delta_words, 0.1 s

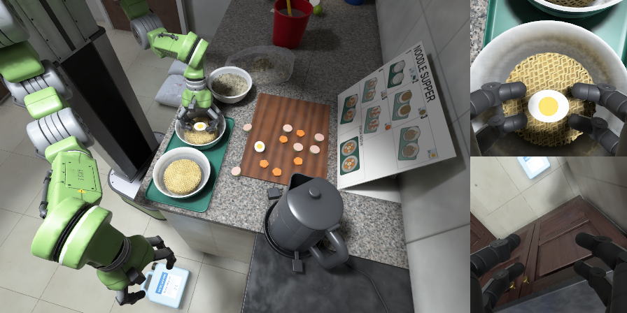R -178 574 47, 12 99 -12, 68 0 73, 59, tips 18 -38 147, 18 37 147, -18 37 147, -18 -37 147. L -111 642 498, -1 95 -31, -99 2 10, 43, tips 18 29 131, 18 -29 131, -18 -30 131, -18 30 131. Base. Camera 1488, 1 86 52, 100 -1 0

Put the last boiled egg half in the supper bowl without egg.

R right 0 tipaway 0 open 1t500500500i500500500m500500500r500500500 L up 12 close 1t500500499i500501500m500501500r500500500 B500500500
